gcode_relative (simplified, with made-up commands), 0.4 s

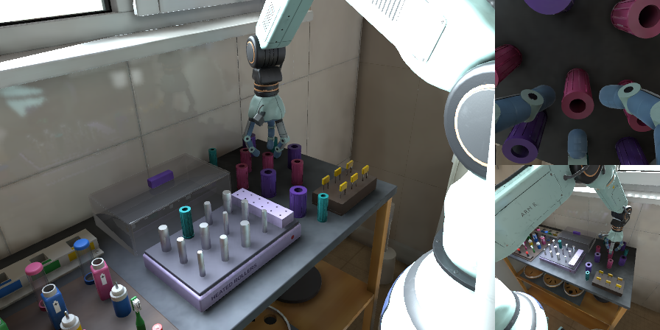R 550 -219 837, 0 0 -100, 100 4 0, 43, tips 0 -30 147, 26 15 147, -25 15 147. Base. Camera -95 445 1272, 66 -60 -46, -69 -72 -5

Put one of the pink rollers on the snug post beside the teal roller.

G91 G1 X0.0 Y-0.3 Z-13.8 A0.0 B0.0 C0.0 S22.7
M100 (thumb) 0.0 6.1 -0.8
M100 (index) -4.9 -2.9 -1.1
M100 (middle) 6.7 -3.2 -1.1
